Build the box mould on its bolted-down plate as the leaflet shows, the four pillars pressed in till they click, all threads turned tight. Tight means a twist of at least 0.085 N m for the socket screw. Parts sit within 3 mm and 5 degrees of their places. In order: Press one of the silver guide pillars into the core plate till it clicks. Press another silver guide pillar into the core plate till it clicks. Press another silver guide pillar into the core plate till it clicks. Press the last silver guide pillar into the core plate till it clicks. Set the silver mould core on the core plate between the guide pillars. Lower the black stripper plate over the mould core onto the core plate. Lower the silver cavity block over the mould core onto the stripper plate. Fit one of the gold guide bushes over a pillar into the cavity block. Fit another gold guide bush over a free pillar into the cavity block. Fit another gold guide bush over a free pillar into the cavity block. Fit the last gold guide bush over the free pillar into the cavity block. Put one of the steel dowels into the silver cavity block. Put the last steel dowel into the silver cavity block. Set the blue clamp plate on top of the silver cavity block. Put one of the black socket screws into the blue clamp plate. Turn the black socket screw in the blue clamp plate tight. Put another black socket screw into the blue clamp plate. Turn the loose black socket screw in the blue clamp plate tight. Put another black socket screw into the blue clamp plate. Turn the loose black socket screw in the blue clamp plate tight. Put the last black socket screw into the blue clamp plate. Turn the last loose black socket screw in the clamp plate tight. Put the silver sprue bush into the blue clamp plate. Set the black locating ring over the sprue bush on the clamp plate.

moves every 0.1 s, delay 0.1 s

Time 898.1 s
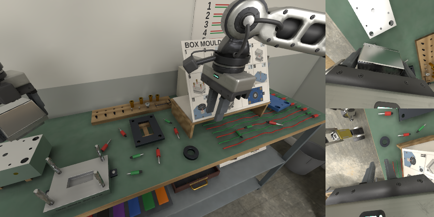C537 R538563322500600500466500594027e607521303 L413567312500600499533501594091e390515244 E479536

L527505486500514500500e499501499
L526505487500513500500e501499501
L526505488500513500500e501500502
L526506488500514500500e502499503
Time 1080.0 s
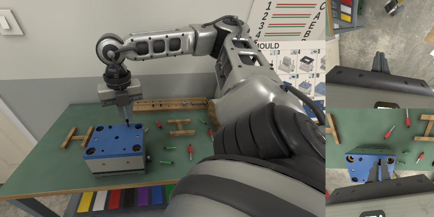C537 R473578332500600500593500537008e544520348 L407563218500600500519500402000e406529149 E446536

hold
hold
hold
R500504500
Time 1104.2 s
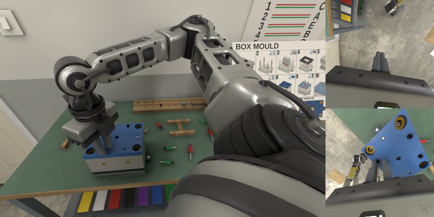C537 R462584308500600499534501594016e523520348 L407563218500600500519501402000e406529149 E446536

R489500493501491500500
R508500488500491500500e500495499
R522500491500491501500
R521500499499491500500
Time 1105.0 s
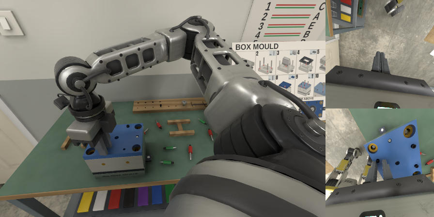C537 R461584308500600499507501600016e523520348 L407564218500600500519500402000e406529149 E446536

R492500490501491500500
R512500491500491500500
R524500497500491500500
R520499505499491500500
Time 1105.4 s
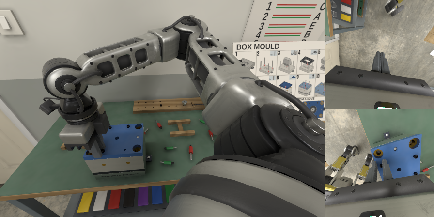C537 R461584306499600501494499600015e519520346 L407564218500600500519500402000e407529148 E446536

R506499511499491499500
R487500509500491500500
R476501500500491500500
R478500492500491501500
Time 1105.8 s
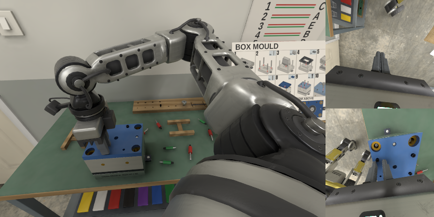C537 R461584309500600499480501598016e522521348 L407563218499600500519500402000e406529149 E446536

R493500488501491501500
R514500494500491501500e509496500
R523500503500492501500e523499504
R515500504500495499500
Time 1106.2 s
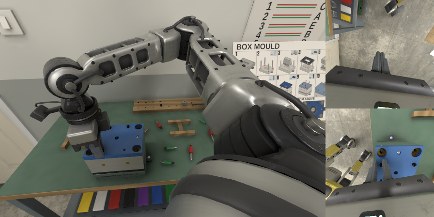C537 R461584306499600500467499594015e519520346 L407564218500600500519500402000e407529148 E446536

R499500503499498499500
R492500501
R494500500
hold
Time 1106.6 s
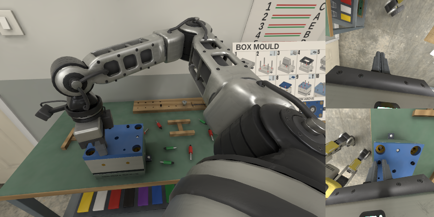C537 R461584308500600500464500593014e522521347 L407564218500600500519500402000e406529149 E446536

R499500500
hold
hold
R500500500500500500485
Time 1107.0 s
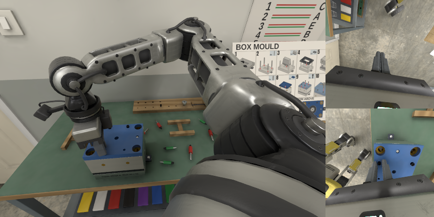C537 R461584308500600500464500593014e521521347 L407564218500600500519500402000e406529149 E446536

hold
R500500500
hold
R500500501501503500500
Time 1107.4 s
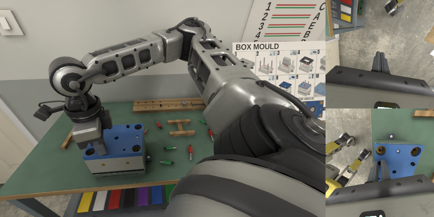C537 R461584307500600499464500593009e521521347 L407564218500600500519500402000e406529149 E446536

R500500501501519500500
R500500501500537500500
R500500501500546500500
R499499501500548500500e500493498
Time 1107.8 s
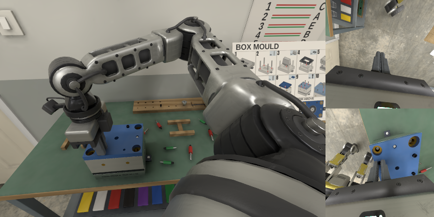C537 R461584307500600500490500599008e521521347 L407564218500600500519500402000e406529149 E446536

R499499501501549500500
R500499502501549500500
R500499502501548500500
R501499502500548500500
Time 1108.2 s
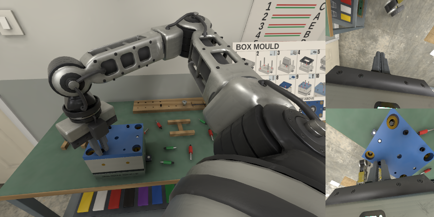C537 R461584307500600500563500578009e521518347 L407564218500600500519500402000e406529149 E446536

R501499502500549500500e501491497
R501499501500549500500
R502499501501548499500
R502499501500545499500
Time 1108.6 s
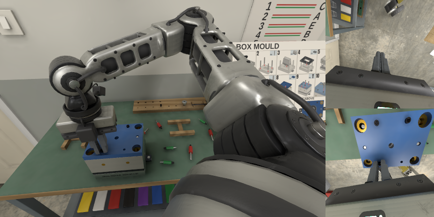C537 R461584307499600500598501518009e521516346 L407564218500600500519500402000e406529149 E446536

R502499501500529499500
hold
R501499500
R501499500500501499500
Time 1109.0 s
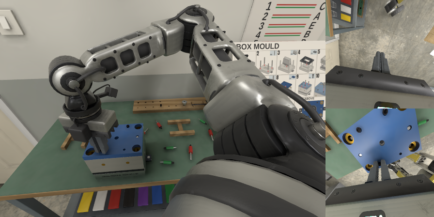C537 R461584307499600500599501485009e521515345 L407564218500600500519500402000e406529149 E446536

hold
hold
R501499500500500500510
R501499500500500500506
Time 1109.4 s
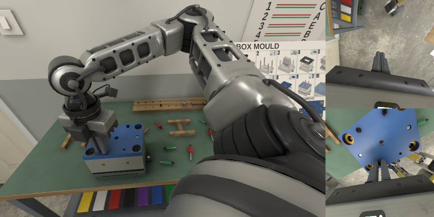C537 R461584308500600500599500484009e521515345 L407564218500600500519500402000e406529149 E446536

hold
hold
R500500498500498500500
R500501493500491500500
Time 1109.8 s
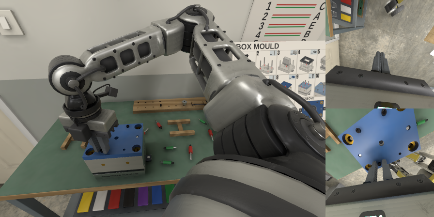C537 R461584308500600500599500484015e521515345 L407564218500600500519500402000e406529149 E446536

R501502488500483500500
R505502492500479500500
R508500500500478500500
R505500514500478500500
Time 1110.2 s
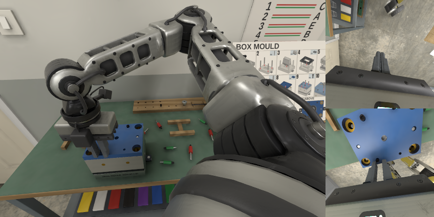C537 R462584304499600500600501509015e520515345 L407564218500600500519500402000e407529149 E446536

R499500524500479499500
R492501519501479498500e498501500
R488501505502479499500e487497497
R496500487501479500500
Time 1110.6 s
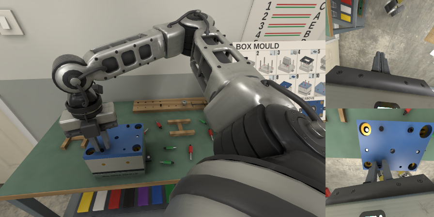C537 R460584310500600500592500540015e522517346 L407563218500600500519500402000e406529148 E446536

R509500479500478500500
R515500486499478500500
R514500502500479500500
R500500516500479500500
